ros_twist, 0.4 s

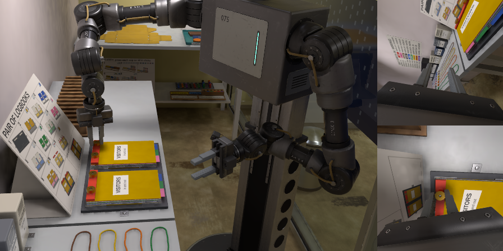R 472 -292 902, 0 -1 -100, -97 26 0, 23. L 366 113 969, 99 -6 -10, -10 1 -100, 40. Base. Camera 1024 861 1616, -57 -68 -46, -78 62 5

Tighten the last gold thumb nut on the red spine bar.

right_twist: {linear: {x: 0.000, y: 0.001, z: 0.000}, angular: {x: 0.00, y: 0.00, z: -0.06}}
right_gripper: {position: 0.040}
left_twist: {linear: {x: 0.000, y: 0.000, z: 0.000}, angular: {x: 0.00, y: 0.00, z: 0.00}}
left_gripper: {position: 0.040}
cmd_vel: {linear: {x: 0.000, y: 0.000}, angular: {z: 0.000}}
